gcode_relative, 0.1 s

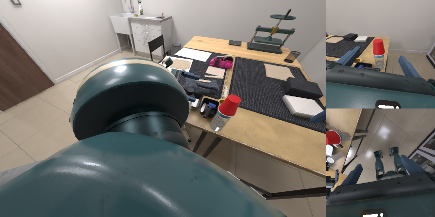R 351 37 1155, 0 0 -100, 0 -100 0, 110. L 304 393 1013, 83 -54 -15, -56 -78 -27, 110. Camera 54 75 1303, 21 64 -74, 95 -32 0

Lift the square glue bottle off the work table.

T2 G91 G1 X-10.9 Y11.7 Z-3.6 A-2.3 B1.4 C3.9 S110.0
